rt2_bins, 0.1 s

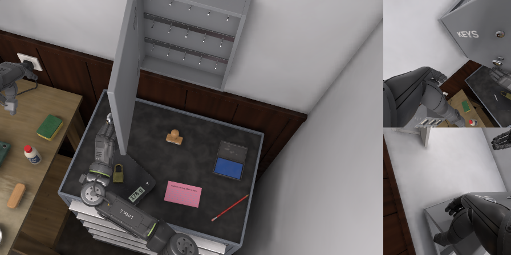R 609 48 302, 88 -29 -38, 47 43 77, 53, tips 13 7 104, 17 72 105, 3 72 105, -10 72 102, -22 71 93. L 525 220 575, 0 0 -100, -100 0 0, 81, tips 13 10 103, 18 -89 104, 3 -89 105, -11 -90 102, -24 -88 86. Camera 170 -210 1351, 45 4 -89, 26 -96 9

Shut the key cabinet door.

0 133 114 128 127 128 129 89 128 128 128 128 128 128 128 128 128 128 128 128 128 126 128 128 128 128 128 128 128 0 128 128 128 128 128 128 128 128 128 128 128 128 128 128 128
